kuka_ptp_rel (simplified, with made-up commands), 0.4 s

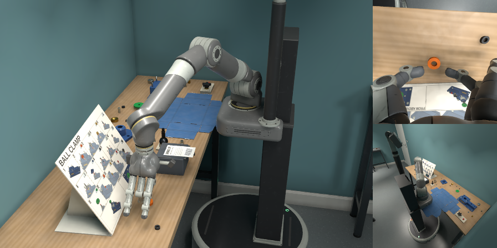R joints -66 49 3 67 -24 75 -42, 319 639 40, 0 0 -100, -1 100 0, 46, tips 0 -36 158, 30 125 157, 0 34 160, -30 125 157. Torso joints 666. Base. Camera -110 1823 953, 21 -87 -45, -97 -23 -1

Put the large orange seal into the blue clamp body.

PTP_REL {A1 0.12, A2 1.83, A3 0.25, A4 0.80, A5 0.72, A6 -3.22, A7 1.36}
GRIP(46.5)
